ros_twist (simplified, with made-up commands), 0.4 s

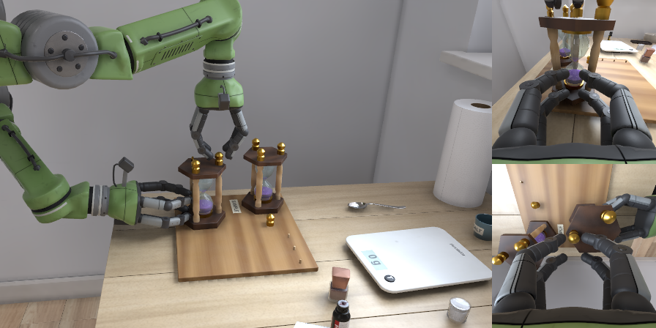R 508 109 158, 0 0 -100, -100 -4 0, 23, tips 18 -19 147, 18 19 146, -18 19 147, -18 -19 146. L 437 86 49, 98 11 -16, 11 -99 1, 13, tips 18 15 146, 18 -15 146, -18 -15 147, -18 15 147. Base. Camera 414 -733 506, 16 90 -41, 99 -16 4

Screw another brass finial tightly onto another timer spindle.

right_twist: {linear: {x: -0.028, y: -0.017, z: 0.000}, angular: {x: 0.00, y: 0.00, z: 1.89}}
right_gripper: {position: 0.016}
right_thumb: {thumb_x: 0.000, thumb_y: 0.015, thumb_z: 0.000}
right_index: {index_x: 0.000, index_y: -0.010, index_z: 0.003}
right_middle: {middle_x: 0.000, middle_y: -0.012, middle_z: 0.000}
right_ring: {ring_x: 0.000, ring_y: 0.010, ring_z: 0.003}
left_twist: {linear: {x: 0.000, y: 0.000, z: 0.000}, angular: {x: 0.00, y: 0.00, z: 0.00}}
left_gripper: {position: 0.014}
left_thumb: {thumb_x: 0.000, thumb_y: 0.000, thumb_z: 0.000}
left_index: {index_x: 0.000, index_y: 0.000, index_z: 0.000}
left_middle: {middle_x: 0.000, middle_y: 0.000, middle_z: 0.000}
left_ring: {ring_x: 0.000, ring_y: 0.000, ring_z: 0.000}
cmd_vel: {linear: {x: 0.000, y: 0.000}, angular: {z: 0.000}}
